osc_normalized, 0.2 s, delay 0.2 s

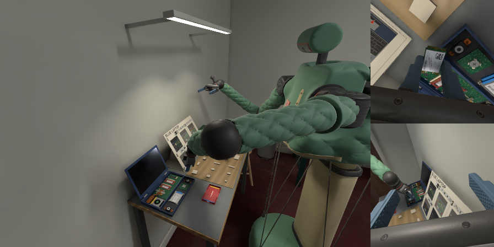R 635 -442 473, 62 77 -14, 78 -63 2, 110. L 736 53 88, 28 -15 -95, -14 97 -19, 29. Base. Camera 584 939 771, 15 -91 -38, -99 -14 -6

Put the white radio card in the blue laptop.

[-0.002, 0.002, 0.002, 0.000, 0.000, 0.000, -1.00, 0.177, 0.010, -0.017, 0.012, 0.057, -0.212, 0.62, 0.000, 0.000, 0.000]
